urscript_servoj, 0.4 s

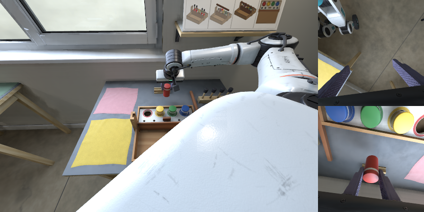R joints 88 76 -98 119 -123 79 -93, 466 -421 126, 36 -29 -89, 62 78 0, 42. L joints -9 110 21 121 112 -89 36, 341 371 262, 0 0 -100, 0 100 0, 128. Torso joints 346. Base. Head -42 50. Camera 127 -52 550, 48 -43 -77, -67 -74 0
servoj([1.5364, 1.3220, -1.7183, 2.0718, -2.1456, 1.3714, -1.6259]) # right
rq_move(171) # right
servoj([-0.1572, 1.9142, 0.3603, 2.1052, 1.9585, -1.5579, 0.6213]) # left
rq_move(0) # left
set_torso([0.346])
set_base([0.000, 0.000, 0.0000])
set_head([-0.7331, 0.8743])

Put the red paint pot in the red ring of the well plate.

servoj([1.5751, 1.1219, -1.7303, 2.0916, -2.1232, 1.4254, -1.5474]) # right
rq_move(183) # right
servoj([-0.1552, 1.9134, 0.3605, 2.1047, 1.9595, -1.5597, 0.6207]) # left
set_base([0.000, 0.000, 0.0003])
